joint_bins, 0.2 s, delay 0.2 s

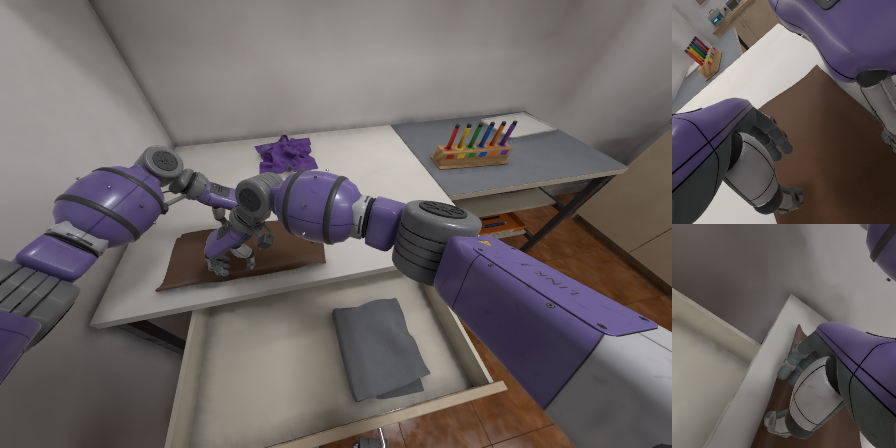R joints 90 -6 -83 65 86 -57 -38, 427 231 866, -1 0 -100, -19 98 0, 40, tips 15 20 124, 21 74 125, 4 75 125, -13 74 121. L joints 73 43 -41 67 90 -78 -72, 556 256 865, 3 1 -100, -19 98 0, 40, tips 15 -19 124, 24 -74 125, 6 -74 125, -10 -40 66. Torso joints 445. Base. Head 0 49. Camera 159 0 1326, 66 0 -75, 0 -100 0

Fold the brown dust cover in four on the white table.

123 118 130 100 136 128 105 105 128 128 128 128 128 128 128 128 128 128 128 128 133 117 126 102 127 131 112 107 128 128 128 128 128 128 128 128 128 128 128 128 128 128 128 128 128 128
